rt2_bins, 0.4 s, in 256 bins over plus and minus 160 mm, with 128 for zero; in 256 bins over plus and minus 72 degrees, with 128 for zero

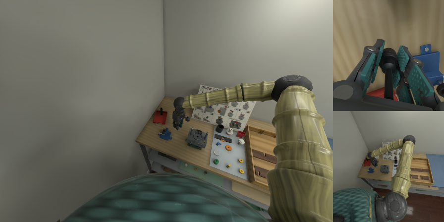R 656 -58 953, 0 0 -100, -66 75 0, 25. Base. Head 3 46. Camera 131 3 1656, 69 3 -72, 5 -100 0

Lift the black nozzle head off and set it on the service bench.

0 131 122 96 128 127 122 255 128 128 128 128 128
